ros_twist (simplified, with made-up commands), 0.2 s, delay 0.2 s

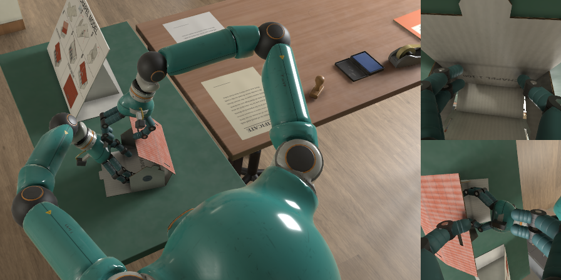R 479 -63 1035, 18 34 -93, 45 81 38, 52, tips 0 -35 132, 12 34 133, -12 34 133. L 506 -89 871, -40 -52 -75, 84 -54 -7, 78, tips 0 48 146, 12 -48 146, -12 -47 147. Base. Camera -263 407 1993, 45 -49 -75, -70 -71 5

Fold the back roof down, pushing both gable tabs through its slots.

right_twist: {linear: {x: -0.040, y: -0.076, z: 0.068}, angular: {x: 0.00, y: 0.00, z: 0.00}}
right_gripper: {position: 0.076}
right_thumb: {thumb_x: 0.000, thumb_y: -0.056, thumb_z: 0.042}
right_index: {index_x: 0.000, index_y: 0.023, index_z: 0.026}
right_middle: {middle_x: 0.000, middle_y: 0.023, middle_z: 0.026}
left_twist: {linear: {x: 0.000, y: 0.000, z: 0.000}, angular: {x: 0.00, y: 0.00, z: 0.00}}
left_gripper: {position: 0.075}
left_thumb: {thumb_x: 0.000, thumb_y: 0.000, thumb_z: 0.000}
left_index: {index_x: 0.000, index_y: 0.000, index_z: 0.000}
left_middle: {middle_x: 0.000, middle_y: 0.000, middle_z: 0.000}
cmd_vel: {linear: {x: 0.000, y: 0.000}, angular: {z: 0.00}}
